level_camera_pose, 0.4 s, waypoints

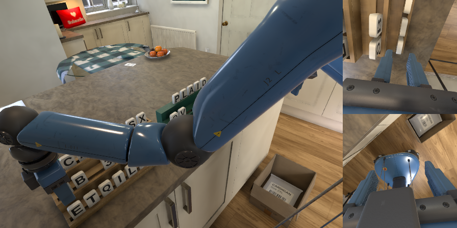R 432 433 701, -3 100 4, 95 1 31, 94. L -307 428 288, 0 100 0, 70 0 -72, 30. Base. Camera 549, -5 57 82, 100 8 0
R608608425497600504595501531094 L423607322500600500570500428030 B500500500

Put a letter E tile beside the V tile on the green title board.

L423621322
